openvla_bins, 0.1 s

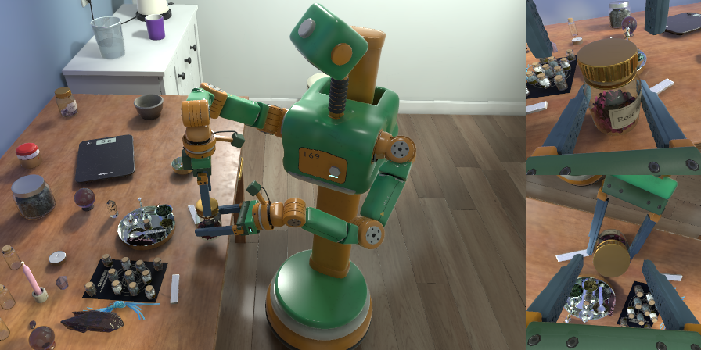R -129 55 1008, 2 78 62, 10 62 -78, 78. L -143 115 1061, -95 12 29, 16 -61 78, 60. Camera 812, -1 -78 -63

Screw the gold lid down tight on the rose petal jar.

128 128 128 127 97 104 248 128 128 128 128 128 128 159
